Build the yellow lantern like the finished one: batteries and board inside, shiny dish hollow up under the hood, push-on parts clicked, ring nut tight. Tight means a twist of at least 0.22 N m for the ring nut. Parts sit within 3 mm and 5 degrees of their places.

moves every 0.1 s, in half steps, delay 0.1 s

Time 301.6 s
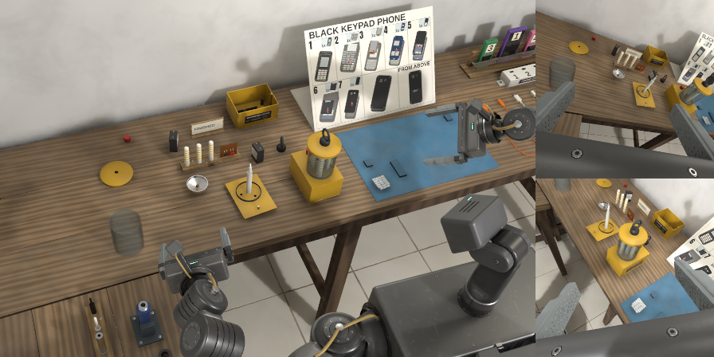C550 R608771507424558530508462592110e717750499 L480775434488540591595479522110e488774314

hold
R500496500 L500494500
R500484500e500484500 L500482500e500484500
R500466500e500466500 L500466500e500466500
R500450500e500452500 L500452500e500452500
R501444499e499448499 L501444499e499448501
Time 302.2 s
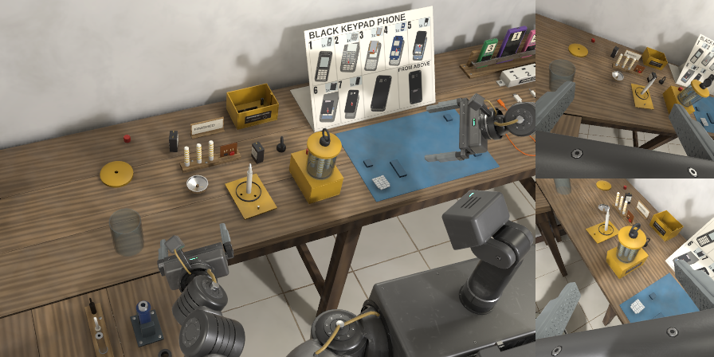C550 R608765507424558530508462592110e717745499 L480770434488540591595479522110e488769314

R500444500e499448499 L500444500e499448501
R500448500e500450500 L500448500e499450501
R500450500e500450500 L500452500e500450500
R500450500e500450500 L500450500e500450500
R500452500e500452500 L500452500e500452500
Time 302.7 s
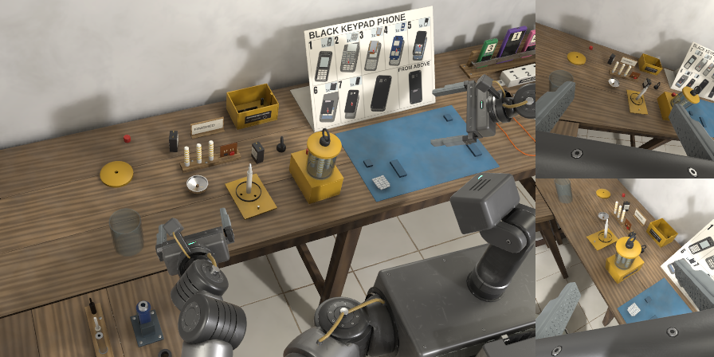C550 R608752507424558530508462592110e717732499 L480757434488540591595479522110e488756314

R500458500e501456501 L500456500e500454500
R500472500e503464503 L501470501e501464499
hold
hold
hold
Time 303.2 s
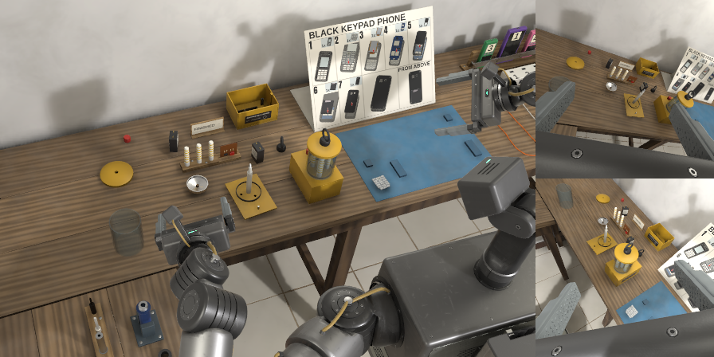C550 R608746507424558530508462592110e717725499 L480751434488540591595479522110e488749314

hold
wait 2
B501500505
L500500500 B504500516
B508500533
L497502497 B512501548
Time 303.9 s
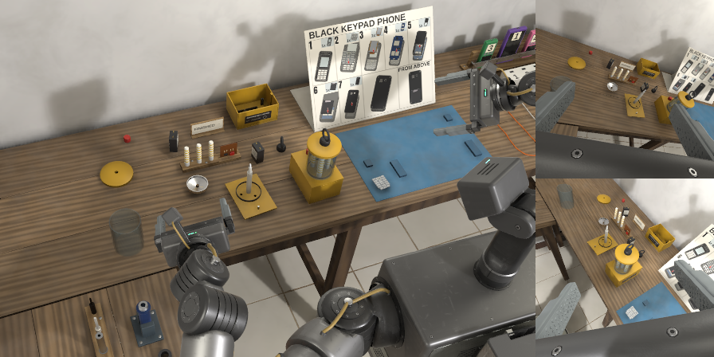C550 R605746507423557528506462592110e712725504 L479751431485540591595479525110e491749310

R496500501 B515501560
R494500500 B517501568
B518501573
B519501577
L499500498 B519501575
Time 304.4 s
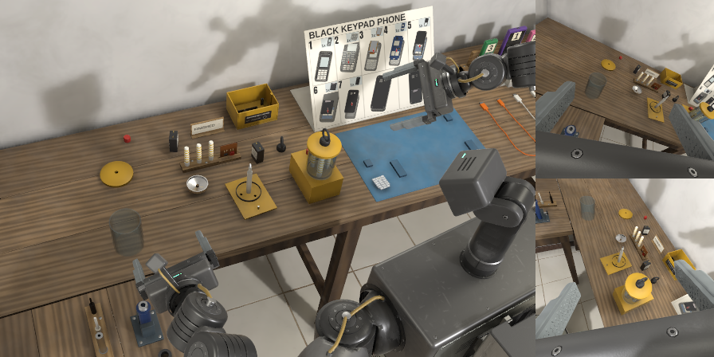C550 R574746508419558510484462591110e677725531 L469751405465540585586479546110e510750289

B518501572
B516501564
B513501551
L503498501 B510500538
R504498501 B506500522
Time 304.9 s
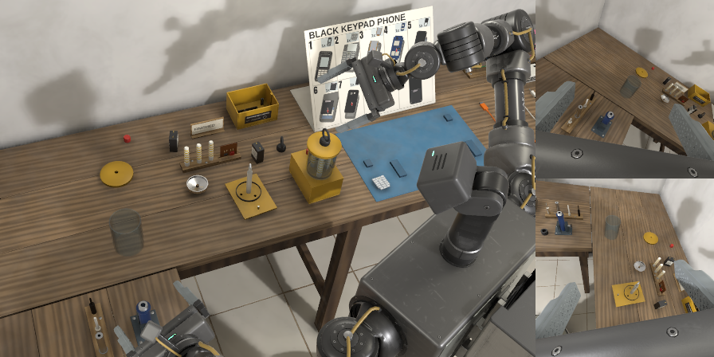C550 R544746503419558491464462586110e642725548 L465751378447540575574479564110e530750276

B504500509
R505498503 L501498504 B511500506
B524500511
B539501519
B551501525
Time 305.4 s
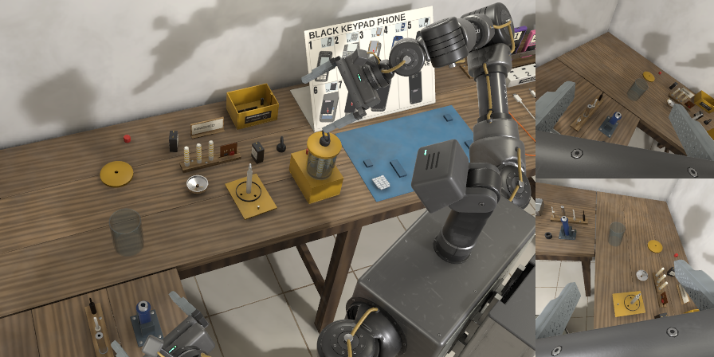C550 R536745504419557488461462584110e630725555 L462750376443539572571479567110e528749279

R489506505 L491504505 B559502529
B562502530
B562502530
B558501527
B550501524
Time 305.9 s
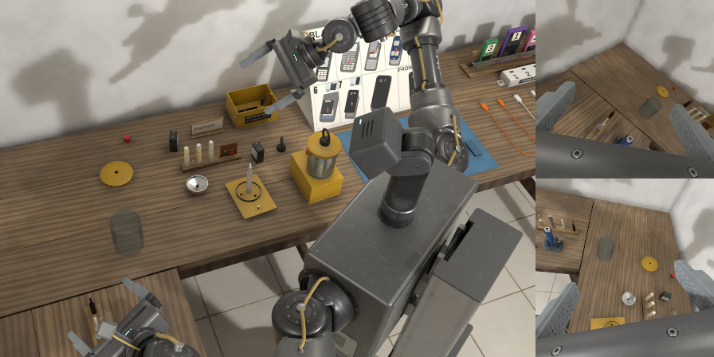C550 R501746516421558479452462579110e590725577 L441751382436540566564479574110e518749291

B539501520
B525501513
R509496495
hold
hold
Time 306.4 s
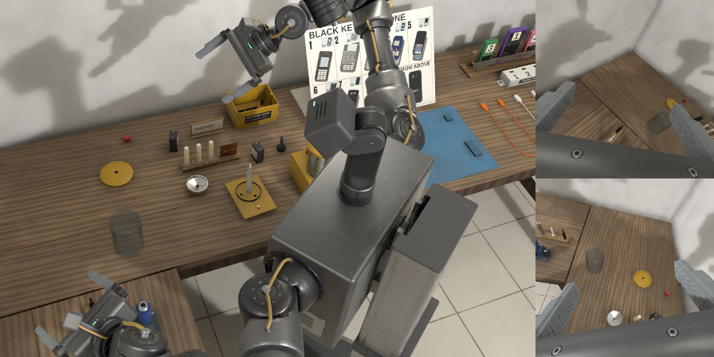C550 R484746521422558475448463577110e574725583 L431751383433540563560479577110e514749295

hold
hold
R494502503
hold
hold
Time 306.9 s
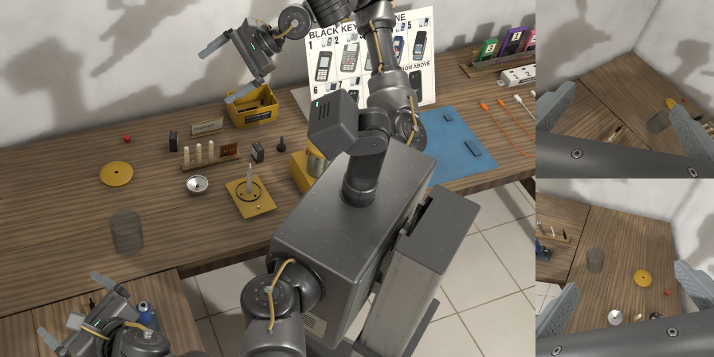C550 R485746521422558475448463577110e574725583 L431751383433540563560479577110e514749295

hold
hold
hold
E490502
E466508
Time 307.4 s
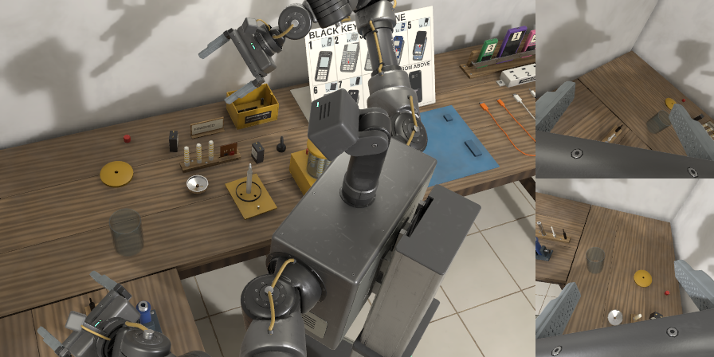C550 R485746520422558475448462577110e574725583 L432751383433540563560479577110e514749295

E431515
E398523
E375528
E369529
E382527
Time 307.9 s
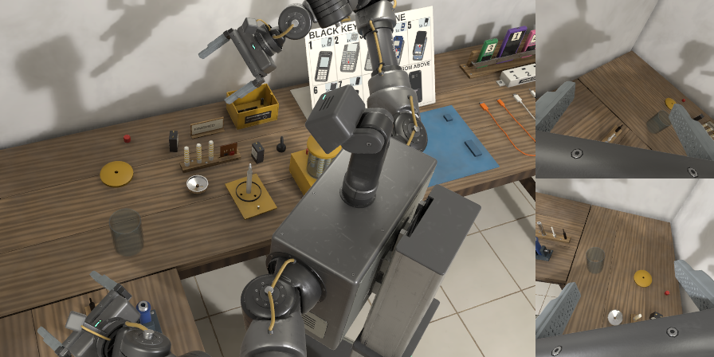C550 R485746520422558475448462577110e574725583 L432751383433540563560479577110e514749295

E411520
hold
hold
hold
hold
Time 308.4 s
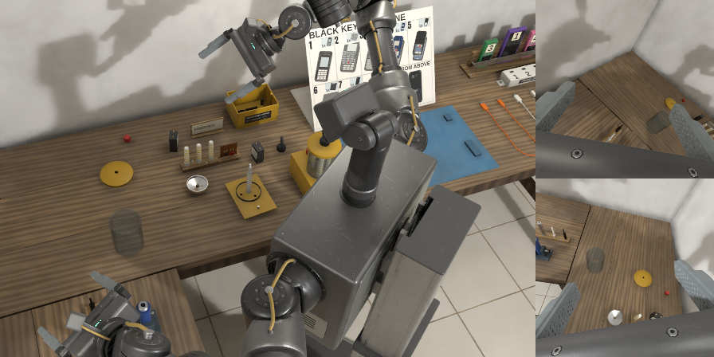C550 R485746520422558475448462577110e574725583 L432751383433540563560479577110e514749295

hold
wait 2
R502514514498510499460
R503532530498520496460
R505550546496532492460
R505560556496538492500
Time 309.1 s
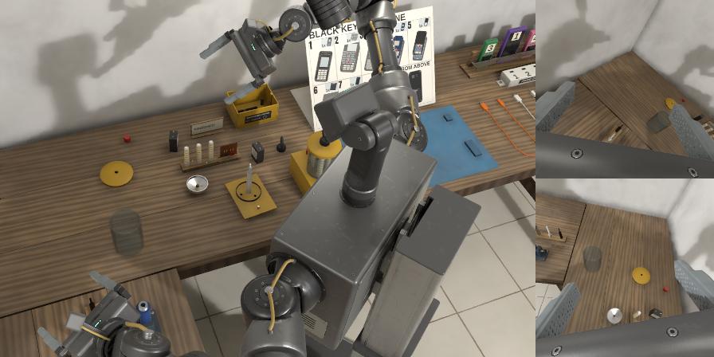C550 R485750524421559481454464581102e575726584 L432751383433540563560479577110e514749295

R507566560493542492460e508492496
R507566560493542492460e513480492
R509566562493544492464e512468487
R509566562493544492500e504466485
R509566562493544492500e496466482
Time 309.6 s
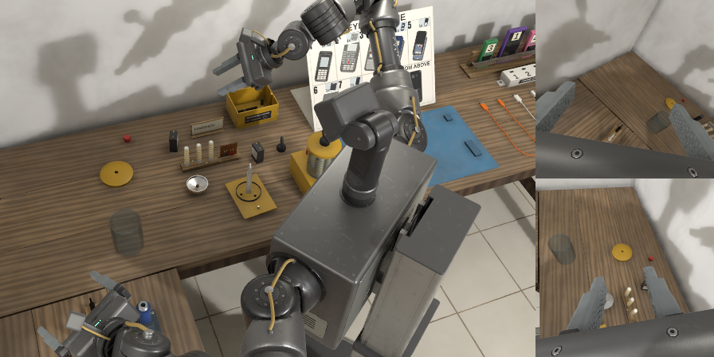C550 R487765538423563505483471594030e577722582 L432751383433540563560479577110e514749295

R507566560492542494500e486474485
R508566559492542494500e479478484
R510566560491542496500e474484485
R511566558491542496500e470482483
R513566560491542496500e465490486
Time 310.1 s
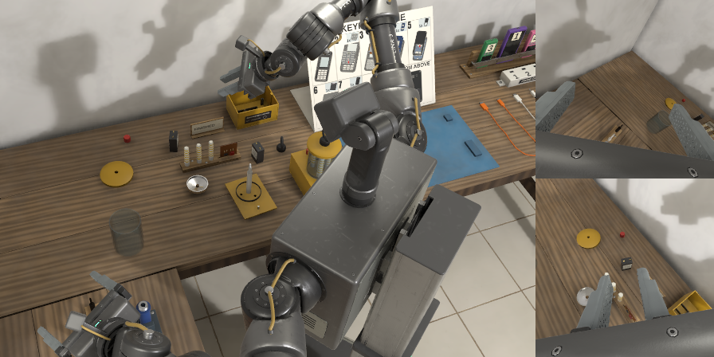C550 R489781553431568526515478596030e573717579 L432751383433540563560479577110e514749295

R511566558491544496500e460502493
R510568560490544497500e458506493
R511570558490542497500e459506492
R511566558490542500500e462510494
R514566558490542500500e463524500
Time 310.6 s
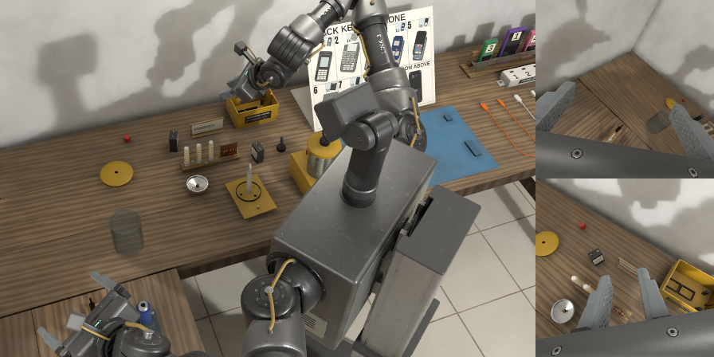C550 R492798567445572542547485587030e564718577 L432751383433540563560479577110e514749295

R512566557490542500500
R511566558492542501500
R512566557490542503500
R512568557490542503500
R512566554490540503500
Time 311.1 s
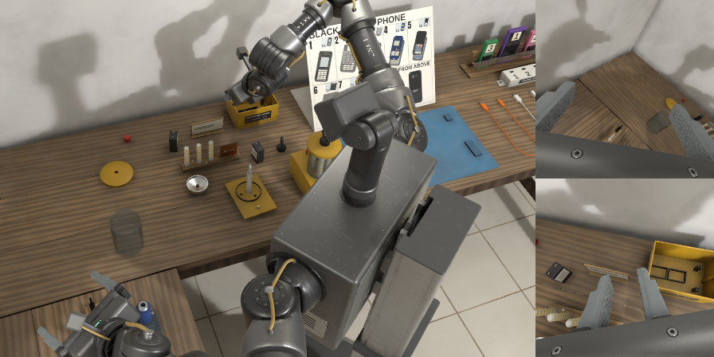C550 R494814581461576552575493566030e556728580 L432751383433540563560479577110e514749295

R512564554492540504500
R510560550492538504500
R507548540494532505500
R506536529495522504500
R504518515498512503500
